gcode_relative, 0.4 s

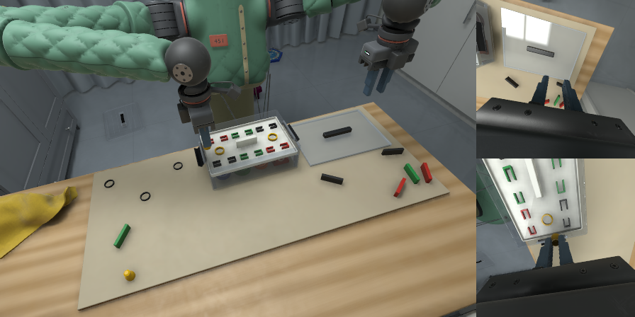R 634 -150 137, 0 0 -100, 100 9 0, 13. L 613 301 183, 0 -1 -100, -8 100 -1, 28. Camera 1120 -127 587, -66 7 -74, 19 98 -8

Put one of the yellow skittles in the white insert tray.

T1 G91 G1 X-13.9 Y26.8 Z-18.5 A0.0 B0.0 C0.0 S8.4
T2 G91 G1 X0.2 Y-0.1 Z-0.1
